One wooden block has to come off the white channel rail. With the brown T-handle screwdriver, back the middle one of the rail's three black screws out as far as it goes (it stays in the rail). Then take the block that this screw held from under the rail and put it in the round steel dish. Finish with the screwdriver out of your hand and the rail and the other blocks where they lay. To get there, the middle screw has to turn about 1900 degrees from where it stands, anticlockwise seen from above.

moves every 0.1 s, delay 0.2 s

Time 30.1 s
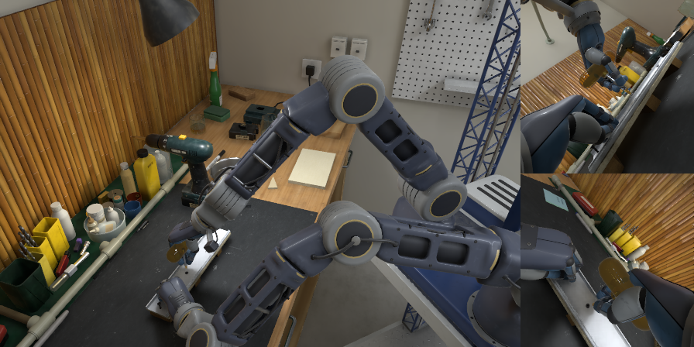C536 R455679412498600494404499529000t514532603i518546605m503537602r490540601e541578419 L448689396459574553544568441000t512459602i518456606m504457606r489462603e538627380

R502501500501558500500
R502502500500558499500
R502502499500558499500
R502501500500558499500
R502501499500558499500
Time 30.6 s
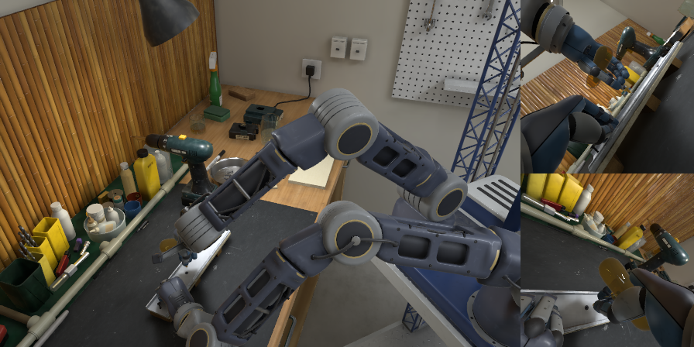C536 R454679412493600499472499596000t514532603i516547605m503537603r489539601e534589405 L448689396459574554544568441000t512459602i518456606m504457606r489462603e538627380

R501501500500553499500
R501501500499542499500
R501500501499529499500
R501500501500514499500
hold
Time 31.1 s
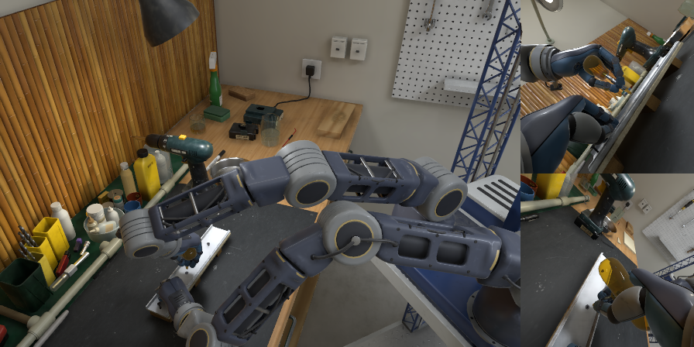C536 R454679411496600505567499574000t514532603i516547605m503537603r490539601e517618406 L448689396459574553544568441000t512459602i518456606m504457606r489462603e538627380

hold
hold
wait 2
R501500501
hold
hold
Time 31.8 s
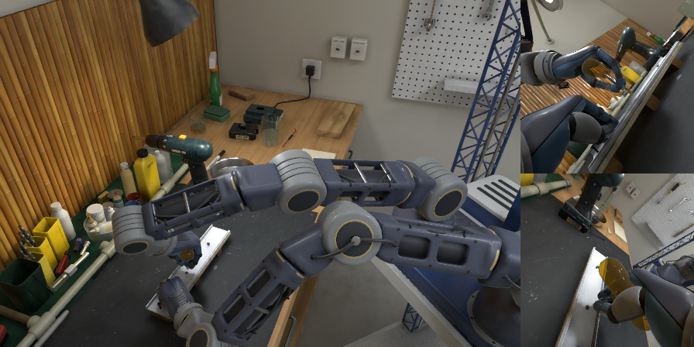C536 R455680412497600505572498569000t514532603i516547605m503537603r490539601e516619406 L448689396459574553544568441000t512459602i518456606m504457606r489462603e538627380

hold
R500501500500505502500
R499504499500509504500
R499505500500507503500
R500504500
R501503501
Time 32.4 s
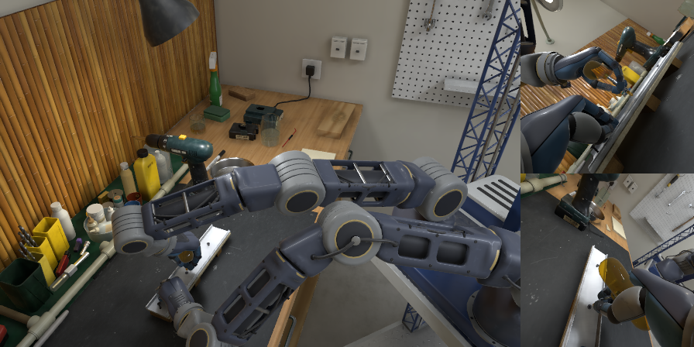C536 R454681411495600506577500564000t514532603i516547605m503537603r490539601e516620407 L448689396459574553544568441000t512459602i518456606m504457606r489462603e538627380

R501504500
R501503500
R501503500
hold
hold
